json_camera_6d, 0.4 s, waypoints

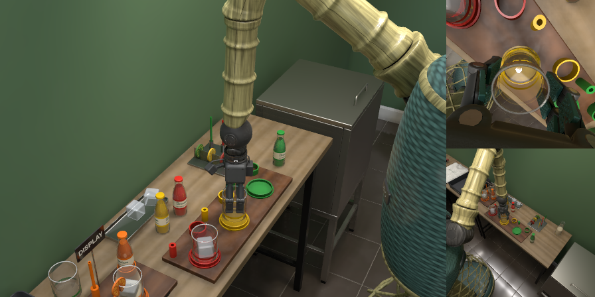R 33 147 1555, -1 82 57, 0 -57 82, 69. Base. Camera 1946, 0 -82 -57
{"arm": {"position": [0.033, 0.147, 1.555], "rotation": [-1.000, -0.008, -0.001, 0.003, -0.569, 0.822], "gripper": 0.069}, "base": [0.000, 0.000, 0.000]}

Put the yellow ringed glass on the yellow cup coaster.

{"arm": {"position": [0.033, 0.162, 1.565], "rotation": [-1.000, -0.008, -0.001, 0.004, -0.569, 0.823], "gripper": 0.061}, "base": [0.000, 0.000, 0.000]}
